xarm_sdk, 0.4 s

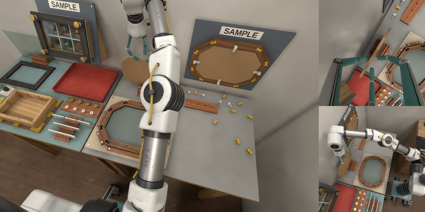R 764 -8 1078, 15 0 -99, -99 0 -15, 40, tips 0 -26 199, 23 13 199, -23 13 200. Base. Camera 186 -238 1583, 53 13 -84, 25 -97 1
arm.set_servo_cartesian([764.5, -7.6, 1078.4, -171.2, -0.2, -89.8])
arm.set_gripper_position(193)
arm.move_thumb(0.0, -26.1, 199.5)
arm.move_index(22.6, 13.4, 199.2)
arm.move_middle(-22.8, 13.4, 199.7)
base.move(0.0, 0.0, 0.0)

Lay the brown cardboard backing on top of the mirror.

arm.set_servo_cartesian([765.5, -8.3, 1076.3, -170.9, -0.3, -89.8])
arm.move_thumb(0.0, -26.2, 199.5)
arm.move_index(22.9, 13.7, 199.3)
arm.move_middle(-22.4, 13.1, 199.1)
base.move(0.1, 0.0, 0.0)
